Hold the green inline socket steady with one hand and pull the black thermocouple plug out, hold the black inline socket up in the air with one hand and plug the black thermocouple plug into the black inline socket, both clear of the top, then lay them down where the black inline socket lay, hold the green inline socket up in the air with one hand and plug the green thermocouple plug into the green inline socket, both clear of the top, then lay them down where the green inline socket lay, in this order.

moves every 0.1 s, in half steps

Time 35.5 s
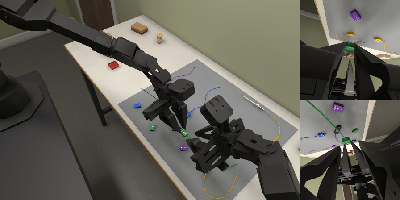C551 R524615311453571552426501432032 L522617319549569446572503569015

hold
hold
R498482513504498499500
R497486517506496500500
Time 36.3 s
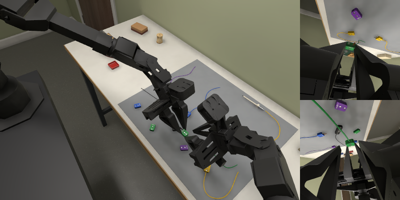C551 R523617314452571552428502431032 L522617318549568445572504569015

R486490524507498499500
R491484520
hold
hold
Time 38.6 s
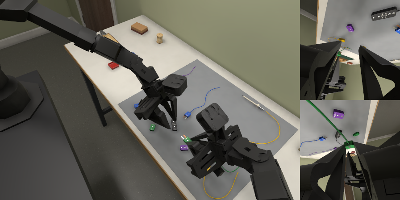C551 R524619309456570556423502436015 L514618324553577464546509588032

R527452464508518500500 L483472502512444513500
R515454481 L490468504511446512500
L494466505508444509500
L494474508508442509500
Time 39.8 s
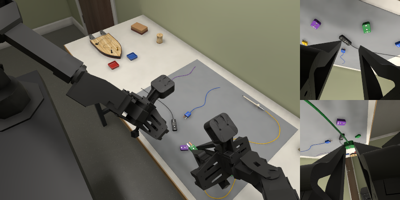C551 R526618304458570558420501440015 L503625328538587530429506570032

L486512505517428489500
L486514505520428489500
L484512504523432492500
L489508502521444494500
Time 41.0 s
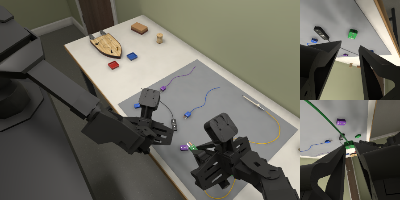C551 R526618304458570558420501440015 L498633331516578560403502522032

L505532526
L505532523
L505528517
L505518509
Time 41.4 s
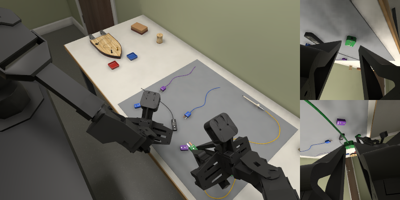C551 R526618304458570558420501440015 L498639334516578560403502522032

L504510504
L504502502
L504498502
hold
hold
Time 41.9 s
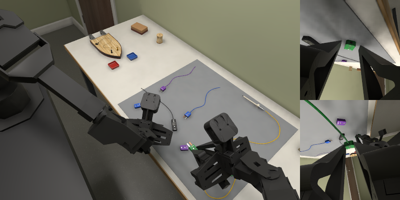C551 R526618304458570558420501440015 L498640334516578560403502522032

L504494502500500497468
hold
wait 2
L504484502
L506466500500500497500
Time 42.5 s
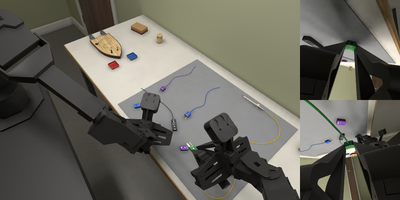C551 R526618304458570558420501440015 L498640334516578561403502522015

L508448500497506497500
L510436499493514496500
L516426496486528494500
L517428495482546495500
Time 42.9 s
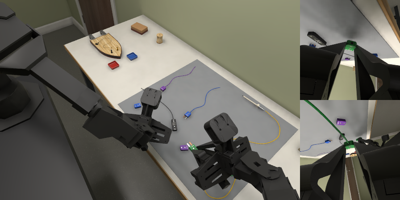C551 R526618304458570558420501440015 L498635334520580556405501533015

L516434493479560498500
L514438492477568499500
L516440491479570501500
L516442491480572502500
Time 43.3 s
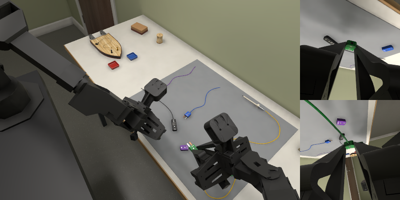C551 R526618304458570558420501440015 L499630333534587536426501567015

L515444489483574502500
L513444488487572501500
L513446488490570498500
L513446485492572497500
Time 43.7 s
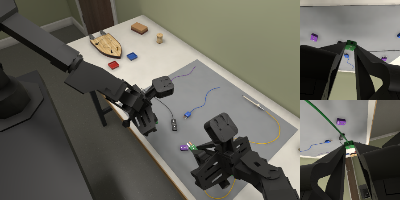C551 R526618304458570558420501440015 L500626331540590515462502593015

L516448485493572493500
L516448488495570489500
L515448489493568484500
L515450489494566481500
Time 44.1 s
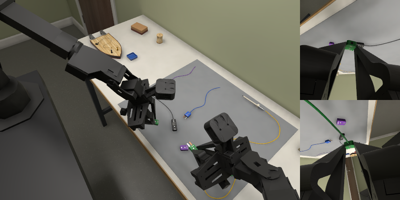C551 R526618304458570558420501440015 L501623329543590495507503600015

R498462513 L513450491491564478500
R487474521507500499500 L512454492489558477500
R468478533 L513456491487556477500
R446480548504500499500 L519460491485556475500
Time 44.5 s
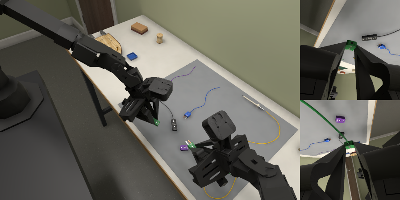C551 R524618306459570559419502441015 L502620328545585474545503589015

R429484556 L520464489482558475500
R422482560 L522466491481558477500
R429480553 L520470492481552480500
R445478543 L517470495482540484500
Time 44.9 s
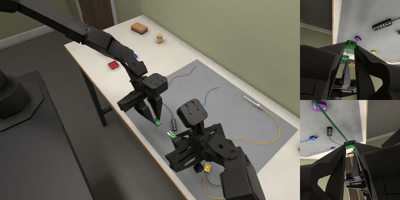C551 R512618313458571557420501441015 L503617326542578452573502568015

R466478531 L516472496486526488500
hold
L513480499495506494500
L511482498
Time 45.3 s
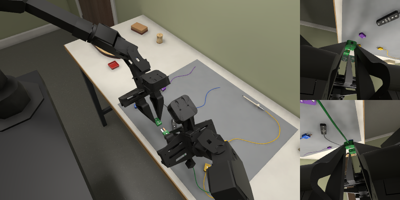C551 R508618315459571557420501440015 L504616326539574445579504561015

R501478513
R500478514
R495478518507502499500
R491476522
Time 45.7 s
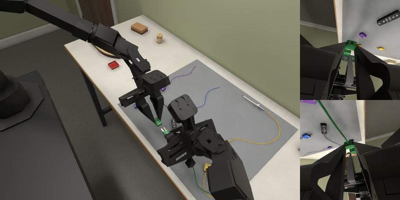C551 R509618316459571558419502441015 L504616326539574445579504561015

R489476524507504499500
R488476522
hold
hold
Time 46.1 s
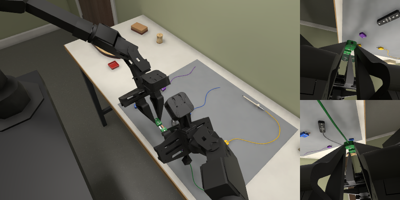C551 R507618317460570559419502442015 L504616326539574445579504561015

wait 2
L509484497
L507484493
R497478511 L507486493
hold
R493478510 L506488492500502497500
R490476510 L506488489
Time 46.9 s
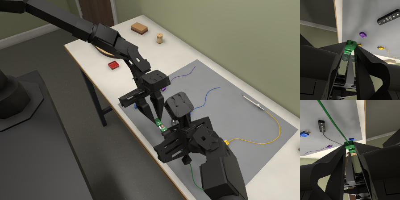C551 R507618318460570559418502442015 L504616325539574445579504561015

R490476510506498500500
hold
hold
R481468509507496499500 L505480479500504494500
R467458512510494499500 L504476466499508493500
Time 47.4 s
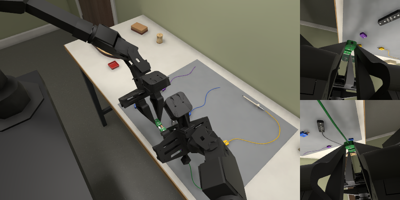C551 R506618318460570559419502442015 L504617325538574445579504561015

R446454512510492499500 L502472449499510493500
R422450513511488500500 L498470431497514491500
R396446515513484502500 L496466414496516493500
R378444513513482502500 L493464399495518491500
